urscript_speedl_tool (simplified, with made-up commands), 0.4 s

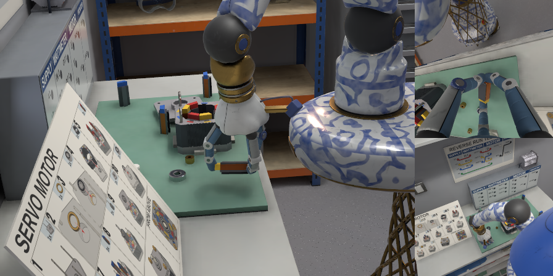R 50 523 982, 13 97 19, -65 23 -72, 36, tips 0 -3 146, 5 6 147, -60 33 147. Base. Camera 583, -2 43 90, 100 5 0

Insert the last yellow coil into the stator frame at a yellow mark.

speedl(in_tool([-0.006, 0.007, -0.001, -0.42, 0.29, -0.16]), a=5)
rq_move(193)
set_thumb([0.000, 0.000, 0.000])
set_index([0.000, 0.000, 0.000])
set_middle([0.000, 0.000, 0.000])
set_base([0.000, 0.000, 0.000])
